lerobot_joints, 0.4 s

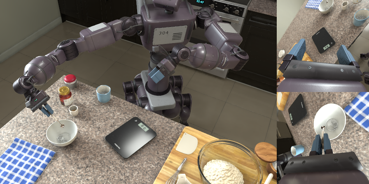R joints 36 80 -7 47 -64 89 -43, 590 -704 1063, 43 54 -72, 35 -84 -41, 9. L joints 90 27 -54 101 -112 55 161, 572 -195 1191, 26 -80 -55, -84 10 -54, 94. Torso joints 218. Camera 1520 -473 2044, -70 15 -70, 20 98 1
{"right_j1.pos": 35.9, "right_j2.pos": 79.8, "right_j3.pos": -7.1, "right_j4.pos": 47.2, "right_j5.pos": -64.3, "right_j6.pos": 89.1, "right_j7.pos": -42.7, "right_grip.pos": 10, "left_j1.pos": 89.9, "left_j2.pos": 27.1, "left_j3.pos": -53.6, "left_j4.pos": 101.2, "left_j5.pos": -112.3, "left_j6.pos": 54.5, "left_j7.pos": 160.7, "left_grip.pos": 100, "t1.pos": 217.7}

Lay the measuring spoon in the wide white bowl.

{"right_j1.pos": 36.1, "right_j2.pos": 76.3, "right_j3.pos": -5.5, "right_j4.pos": 45.4, "right_j5.pos": -64.8, "right_j6.pos": 87.5, "right_j7.pos": -59.7, "right_grip.pos": 0, "left_j1.pos": 89.9, "left_j2.pos": 27.1, "left_j3.pos": -53.6, "left_j4.pos": 101.3, "left_j5.pos": -112.4, "left_j6.pos": 54.6, "left_j7.pos": 160.8, "left_grip.pos": 100, "t1.pos": 217.7}
